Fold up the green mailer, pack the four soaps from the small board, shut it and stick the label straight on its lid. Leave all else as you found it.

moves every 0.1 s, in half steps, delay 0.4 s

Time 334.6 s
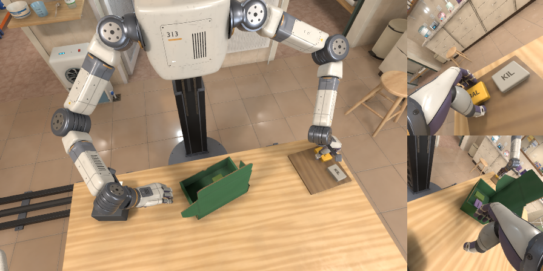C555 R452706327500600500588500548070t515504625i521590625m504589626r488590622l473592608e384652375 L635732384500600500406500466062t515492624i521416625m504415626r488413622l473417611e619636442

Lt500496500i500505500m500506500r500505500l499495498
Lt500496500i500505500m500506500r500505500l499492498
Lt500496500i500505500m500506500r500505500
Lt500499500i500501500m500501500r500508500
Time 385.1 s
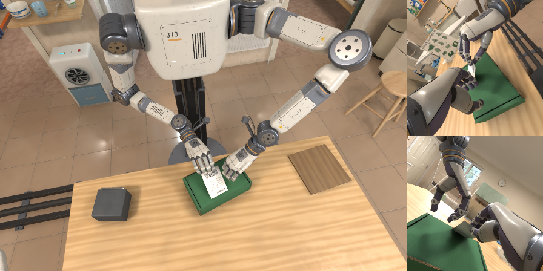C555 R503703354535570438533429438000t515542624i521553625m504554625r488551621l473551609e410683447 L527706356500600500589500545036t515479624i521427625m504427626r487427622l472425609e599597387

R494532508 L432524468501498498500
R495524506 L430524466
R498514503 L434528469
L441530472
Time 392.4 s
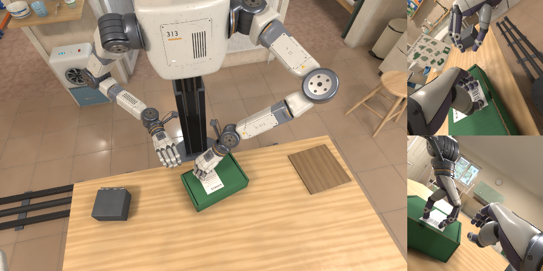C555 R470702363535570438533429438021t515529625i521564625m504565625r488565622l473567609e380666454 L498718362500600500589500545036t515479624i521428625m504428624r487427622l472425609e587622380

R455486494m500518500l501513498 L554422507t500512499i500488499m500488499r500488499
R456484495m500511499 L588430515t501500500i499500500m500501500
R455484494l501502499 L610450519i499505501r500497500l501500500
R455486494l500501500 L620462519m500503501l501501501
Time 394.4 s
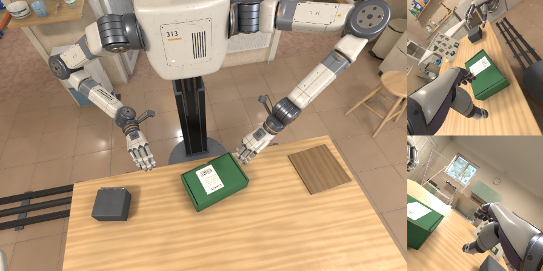C555 R446695359535570438532429437078t515500625i521593625m504593625r488594622l473592608e359645447 L543693369500600500589500545083t515503624i521404625m504404626r487403622l473403606e616591411

hold
hold
hold
hold
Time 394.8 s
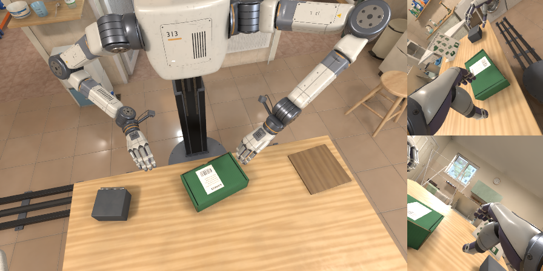C555 R446695359535571438532429437078t515500625i521593625m504593625r488594622l473592608e359645447 L542693369500600500589500545083t515503624i521404625m504404626r487403622l473403606e616591411

hold
hold
hold
hold
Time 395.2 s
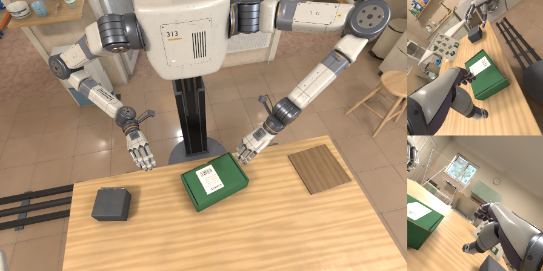C555 R446695359535571438533429437078t515500625i521593625m504593625r488594622l473592608e359645447 L543693369500600500589500545083t515503624i521404625m504404626r487403622l473403606e616591411

hold
hold
hold
hold
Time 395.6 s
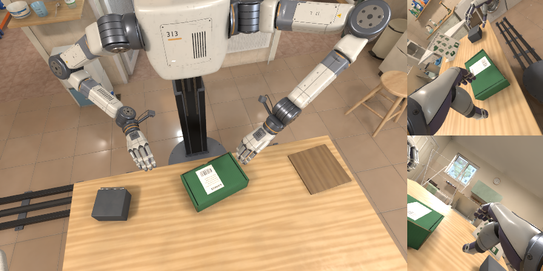C555 R446695359535571438533429437078t515500625i521593625m504593625r488594622l473592608e359645447 L543693369500600500589500545083t515503624i521404625m504404626r487403622l473403606e616591411

done
